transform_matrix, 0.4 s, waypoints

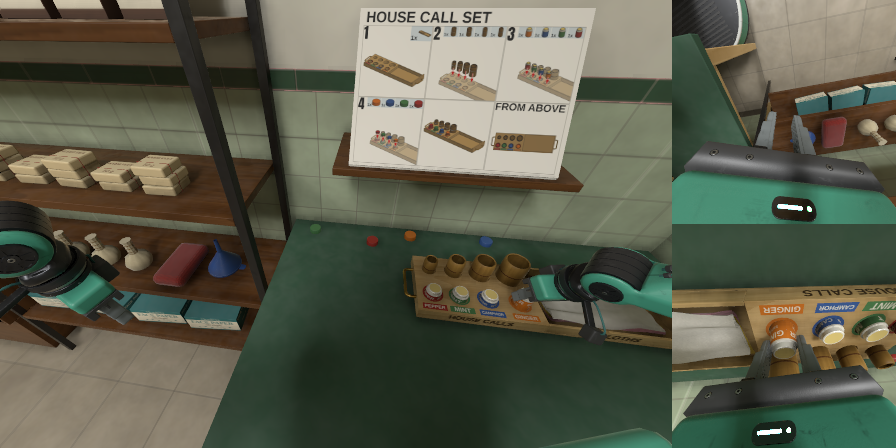R 428 -512 892, 43 -4 -90, 10 99 0, 37. L 438 339 1000, 13 -1 -99, 59 81 7, 24. Base. Head -8 40. Camera 137 -12 1416, 76 -11 -64, -14 -99 0
right matrix: -0.899 0.104 0.426 0.428 0.095 0.995 -0.041 -0.512 -0.428 0.004 -0.904 0.892; gripper: 0.037
left matrix: -0.800 0.586 0.131 0.438 0.589 0.808 -0.012 0.339 -0.113 0.068 -0.991 1.000; gripper: 0.024
base: 0.000 0.000 0.000
head: -0.139 0.698

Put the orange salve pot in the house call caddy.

right matrix: -0.899 0.104 0.426 0.428 0.096 0.995 -0.041 -0.512 -0.428 0.004 -0.904 0.881; gripper: 0.035
left matrix: -0.800 0.586 0.131 0.438 0.589 0.808 -0.012 0.339 -0.113 0.067 -0.991 1.000
